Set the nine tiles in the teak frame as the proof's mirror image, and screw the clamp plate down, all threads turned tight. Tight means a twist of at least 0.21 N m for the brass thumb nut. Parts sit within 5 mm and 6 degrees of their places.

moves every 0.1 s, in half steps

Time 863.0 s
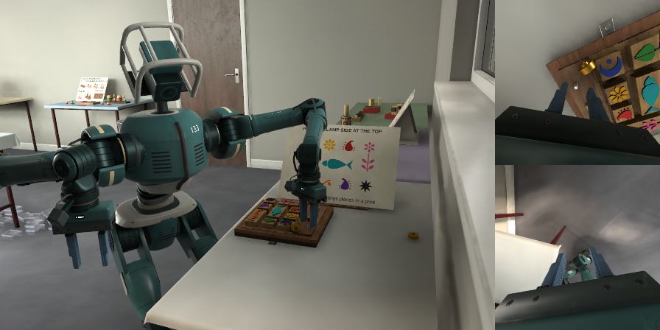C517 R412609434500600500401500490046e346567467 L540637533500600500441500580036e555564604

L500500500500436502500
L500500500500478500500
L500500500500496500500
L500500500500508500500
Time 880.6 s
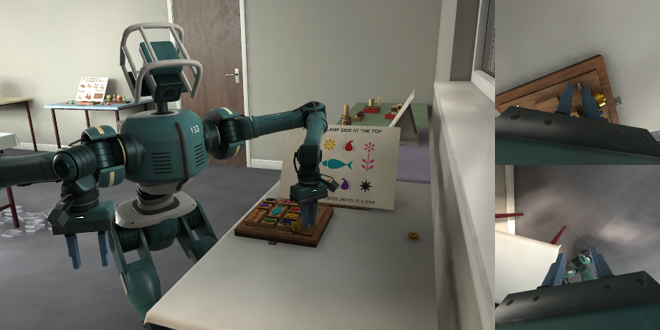C517 R412609435500600500401500490046e346567467 L540638533499600500414500449018e555567605

L500500500500536500500
L500500500500536500500
L500500500498534500500
L500500500498534500500
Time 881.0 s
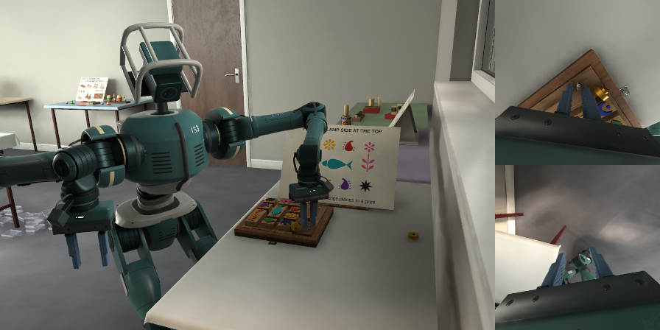C517 R412609435500600500401500490046e346567467 L540638533500600500404499474018e555568605

L500500500500534500500
L500500500500520500500
L500500500500506500500
hold
hold
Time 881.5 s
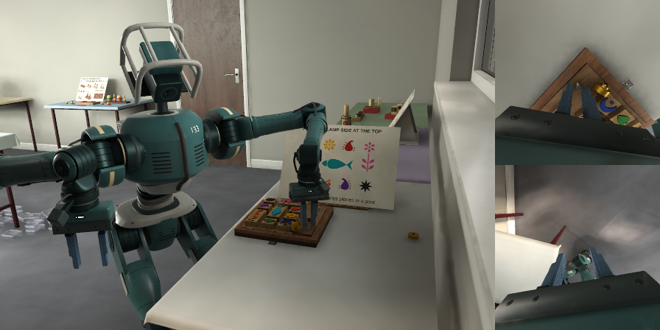C517 R412609435500600500401500490046e346567467 L540638533500600500401500486018e555568605

L500500500500500500518
hold
hold
hold
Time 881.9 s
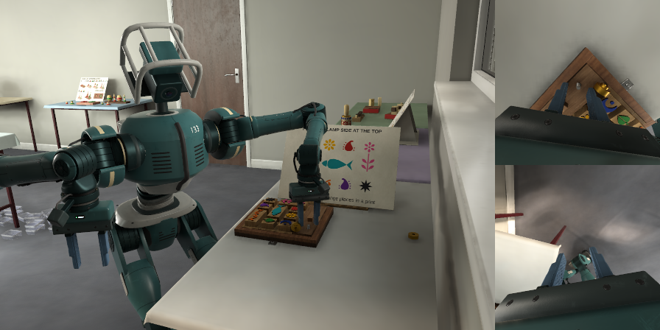C517 R412609435500600500401500490046e346567467 L540638533500600500401500486036e555568605

L500500500500492500500
L500500500500456500500
L500502500502418500500e500494498
L500502500502400500500
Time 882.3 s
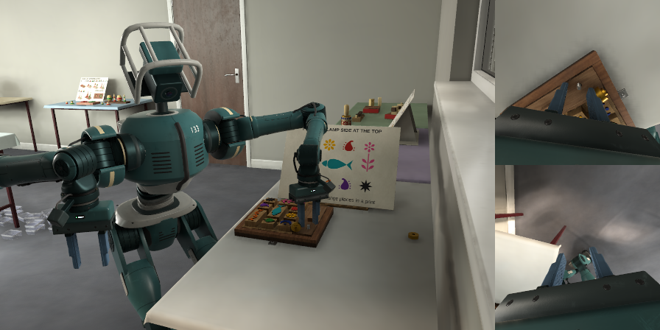C517 R412609435500600500401500490046e346567467 L540638533500600500410500456036e555568605

L500500500500396500500
L500500500500396500500
L500498500500398500500e500496500
L500500500502398500500
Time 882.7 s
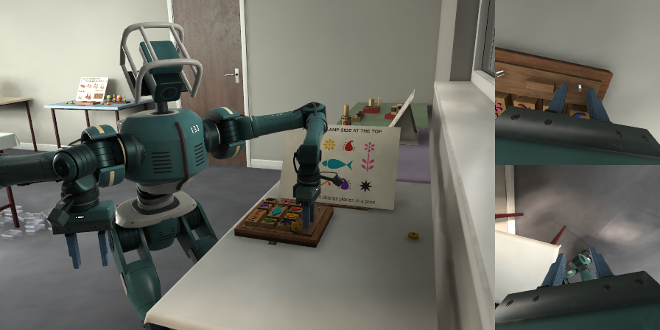C517 R412609435500600500401500490046e346567467 L540638533500600500468500405036e555567605

L500500500502396502500
L500500500500396502500e498496498
L500500500500396500500
L500500500500396500500
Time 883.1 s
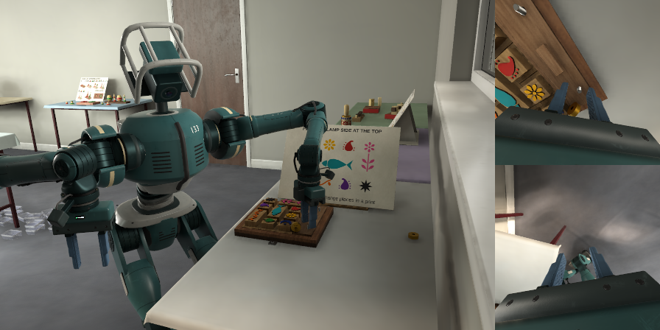C517 R412609435500600500401500490046e346567467 L540638533499600500545500410036e555567605

L500500500500404500500
L500500500500440500500
hold
hold
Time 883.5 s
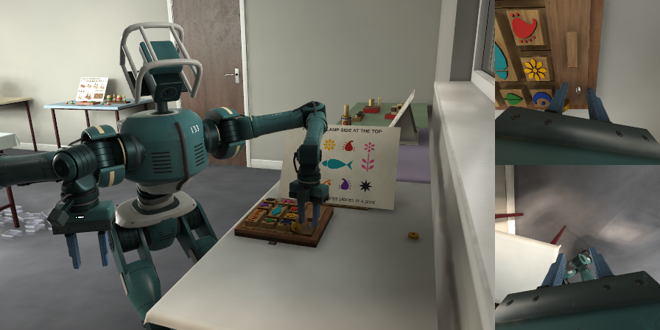C517 R412609435500600500401500490046e346567467 L540638533500600500580500440036e555567605

L500500500500500500482
hold
hold
hold
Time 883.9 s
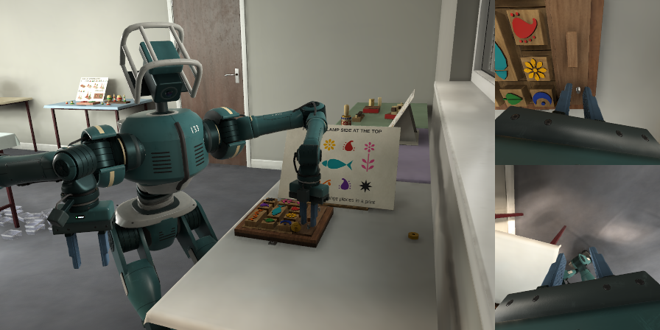C517 R412609435500600500401500490046e346567467 L540638533500600500580500440018e555567605

L500500500500504500500
L500500500500516500500
L500500500500528500500e498492494
L500500500500536500500
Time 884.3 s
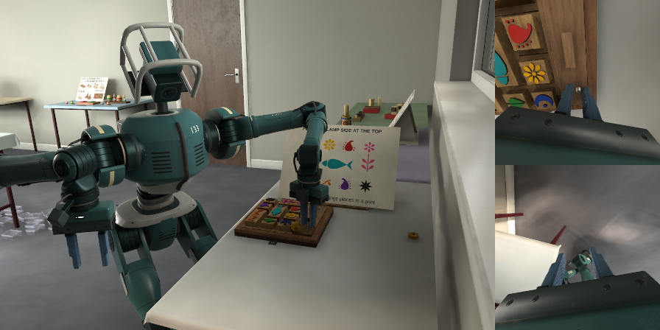C517 R412609435500600500401500490046e346567467 L540638533499600500573500431018e555566605

L500498500500536500500
L500500500500536500500
L500500500500536500500
L500500500500536500500
